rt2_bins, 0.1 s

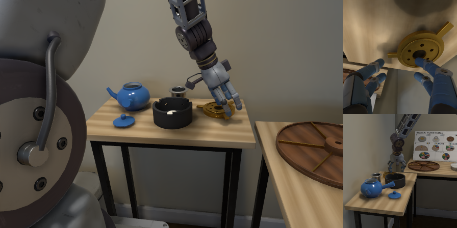R 873 -240 49, 14 -43 -89, 95 31 0, 66, tips 18 -41 147, 18 41 147, -18 41 146, -18 -40 147. Camera 179 -181 357, 88 16 -45, 16 -99 -5

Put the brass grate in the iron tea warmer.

0 128 128 128 128 128 128 119 128 128 128 128 128 128 128 128 128 128 128 128
